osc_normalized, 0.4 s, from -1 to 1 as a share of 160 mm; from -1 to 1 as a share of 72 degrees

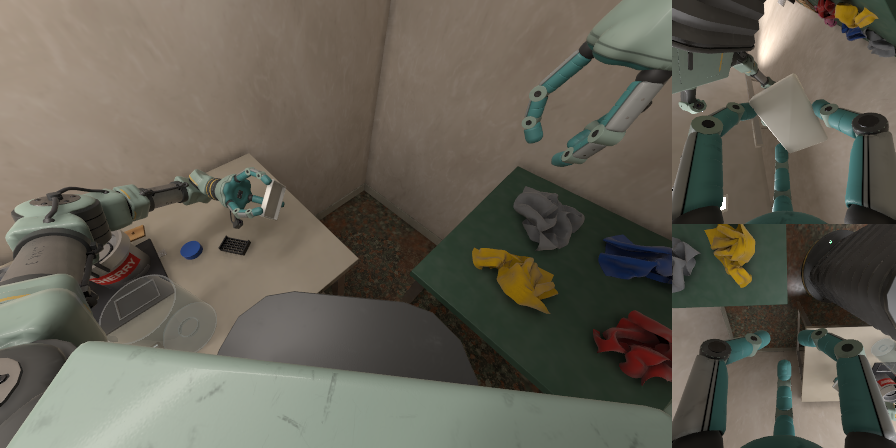R 378 -253 1275, 0 0 -100, -26 97 0, 38, tips 0 -27 147, 24 13 147, -23 14 147. L 442 204 1050, -29 -93 21, 43 -32 -84, 68, tips 0 44 147, 34 -24 148, -35 -24 148. Base. Camera 99 8 1445, 58 6 -81, 10 -100 0

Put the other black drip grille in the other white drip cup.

[0.000, -0.002, 0.000, 0.000, 0.000, 0.000, 0.47, 0.000, 0.000, 0.000, 0.000, 0.000, 0.000, 0.000, 0.000, 0.000, 0.047, 0.035, 0.264, -0.167, 0.146, -0.012, 0.25, 0.000, 0.000, 0.000, 0.000, 0.000, 0.000, 0.000, 0.000, 0.000, 0.000, 0.000, 0.000]
